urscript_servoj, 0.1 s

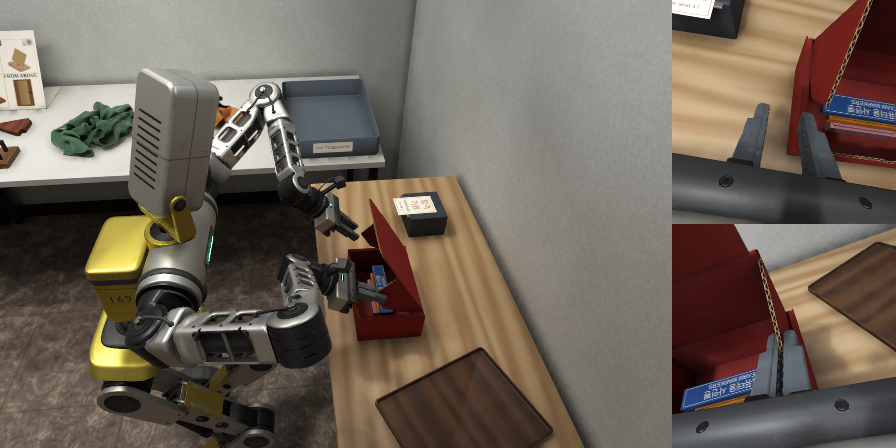R joints 116 22 -119 128 -144 86 123, 482 -67 145, 91 -3 -42, -5 -100 -5, 2. L joints 125 48 -121 137 -125 71 95, 443 165 131, 71 1 -70, -2 -100 -3, 28. Torso joints 237. Base. Camera 328 -752 993, 6 74 -67, 100 -7 1
servoj([2.0322, 0.3764, -2.0738, 2.2354, -2.5152, 1.4994, 2.1479]) # right
rq_move(250) # right
servoj([2.1858, 0.8302, -2.1143, 2.3892, -2.1756, 1.2380, 1.6632]) # left
rq_move(189) # left
set_torso([0.237])
set_base([0.000, 0.000, 0.0000])

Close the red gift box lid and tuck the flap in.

servoj([2.0275, 0.3744, -2.0743, 2.2317, -2.5120, 1.5001, 2.1515]) # right
rq_move(255) # right
servoj([2.3042, 0.9187, -2.1362, 2.2603, -1.9253, 1.0982, 1.1492]) # left
rq_move(181) # left
set_torso([0.239])
